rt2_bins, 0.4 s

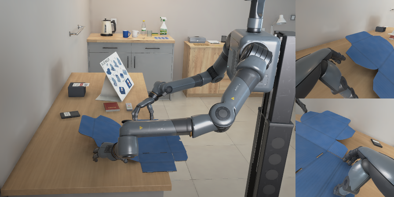R 555 -150 823, -4 33 -94, 94 33 8, 73, tips 17 2 123, 28 91 125, 6 91 124, -17 91 121. L 631 338 860, -3 -60 -80, -97 20 -12, 96, tips 17 13 122, 29 -105 124, 6 -107 125, -18 -107 121. Base. Camera 384 1426 1519, 9 -94 -34, -99 -10 3

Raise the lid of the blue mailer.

0 128 128 128 128 128 128 63 128 127 128 128 128 128 128 128 128 128 129 128 132 105 117 124 126 126 0 128 128 128 128 128 128 128 128 128 128 128 128 128 128 128
